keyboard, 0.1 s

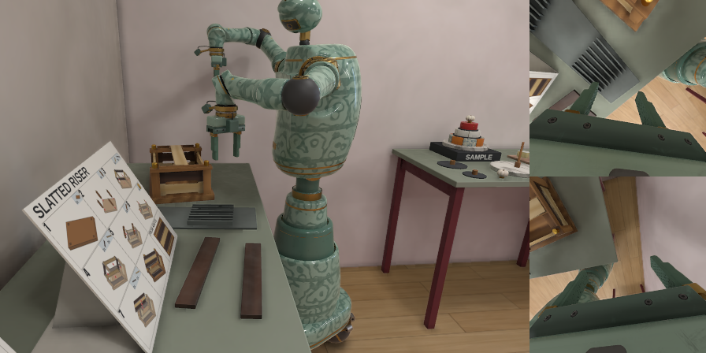R -217 114 1717, 0 100 1, -15 -1 99, 110. L -111 288 1103, 0 100 0, 78 0 62, 66. Base. Camera 485, 1 31 95, 100 -4 0

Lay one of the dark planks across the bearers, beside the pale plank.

L> d7 f6 s22 e3
